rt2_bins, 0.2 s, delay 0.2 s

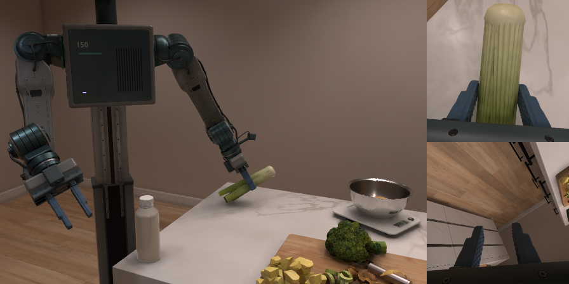R 707 -144 192, 59 42 -68, -27 91 33, 36. L 322 432 70, 18 46 -87, 97 -24 7, 48. Camera 1569 -141 552, -92 32 -23, 33 94 0

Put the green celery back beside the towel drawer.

0 128 128 128 128 128 128 172 163 121 127 120 145 92 147
